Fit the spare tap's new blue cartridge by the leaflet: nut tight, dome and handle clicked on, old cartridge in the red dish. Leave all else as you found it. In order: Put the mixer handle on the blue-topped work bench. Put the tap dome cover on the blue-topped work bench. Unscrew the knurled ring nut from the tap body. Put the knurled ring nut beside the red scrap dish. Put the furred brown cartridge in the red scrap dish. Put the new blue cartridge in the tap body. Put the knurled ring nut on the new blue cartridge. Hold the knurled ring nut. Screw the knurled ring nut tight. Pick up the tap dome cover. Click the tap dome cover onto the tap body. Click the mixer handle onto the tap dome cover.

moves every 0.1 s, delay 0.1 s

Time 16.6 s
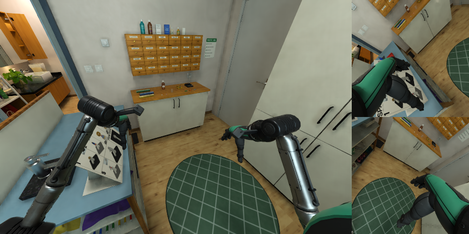C533 R559593339500600501482499598096t515488623i521606624m504606625r487607622l472604602e584604258 L449586348501600500517500401096t515512623i521394624m504394625r487393622l472396602e417590268 E489533

B541450563
B544447566
B544445567
B545443569
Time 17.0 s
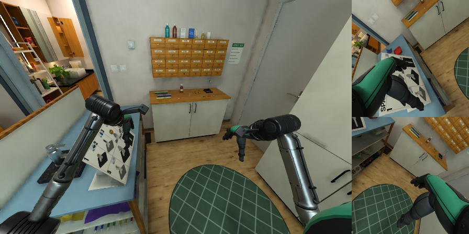C532 R564591343501600502481498598096t515488623i521606624m504606625r487607622l472604602e594604266 L454586352502600501517501402096t515512623i521394624m504394625r487393622l472396602e429590278 E489533

B547441571
B547442572
B547443573
R492499500500500499500 B547444573
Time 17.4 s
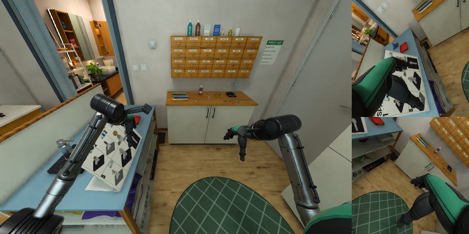C532 R563594343499600501482499598096t515488623i521606624m504606625r487607622l472604602e587604262 L454586352499600500517500401096t515512623i521394624m504394625r487393622l472396602e423589275 E489533

B547443573
B547443572
B550441574
B547442570
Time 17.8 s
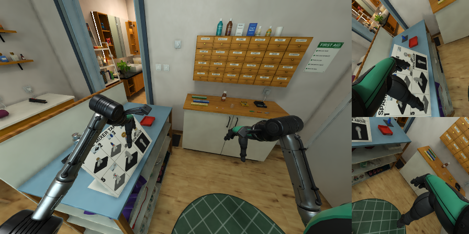C533 R565594340500600501482499598096t515488623i521606624m504606625r487607622l472604602e591605255 L455587349501600500517500401096t515512623i521394624m504394625r487393622l472396602e426590269 E489533

B543446567
B540449564
B538451562
B537452559
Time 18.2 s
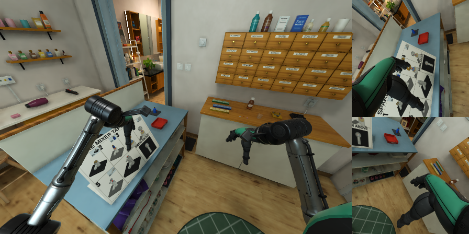C533 R565594337500600501482499598096t515488623i521606624m504606625r487607622l472604602e590605252 L455586346500600501517501401096t515512623i521394624m504394625r487393622l472396602e425591267 E489533

B534452555
B532455551
B530461547
B528467543
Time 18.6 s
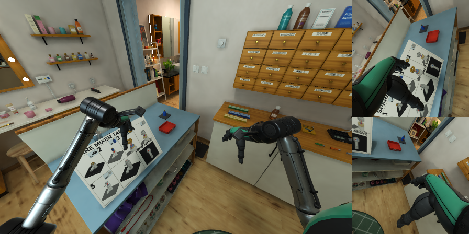C533 R558595339499600500482499598096t515488623i521606624m504606625r487607622l472604602e580605256 L449587348500600500517500401096t515512623i521394624m504394625r487393622l472396602e414592266 E489533

B525472538
B522475533
B518478527
B514481522
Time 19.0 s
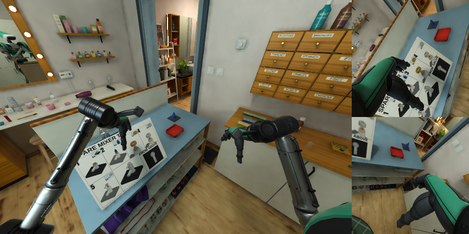C533 R559594339500600501482499598096t515488623i521606624m504606625r487607622l472604602e584605256 L449588348501600500517500401096t515512623i521394624m504394625r487393622l472396602e418592266 E489533

B510486517
R497500498 B507491511
B503496505
hold
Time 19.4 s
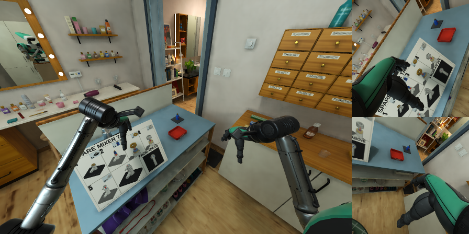C533 R558595339499600500482499598096t515488623i521606624m504606625r487607622l472604602e582605256 L449587348500600500517500401096t515512623i521394624m504394625r487393622l472396602e416592266 E489533

hold
hold
hold
hold
